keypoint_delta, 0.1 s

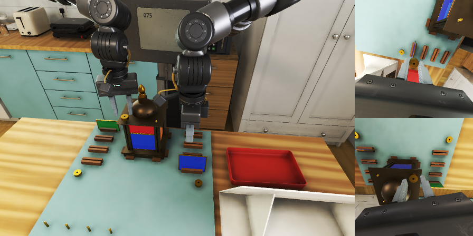R -170 400 531, 0 100 0, -98 0 -18, 34. L 39 424 449, 0 100 1, 8 -1 100, 24. Base. Camera 610, 0 63 78, 100 -1 0

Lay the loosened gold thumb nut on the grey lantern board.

R500501500500500500500501501 L498516486503501489493500508 B500500500
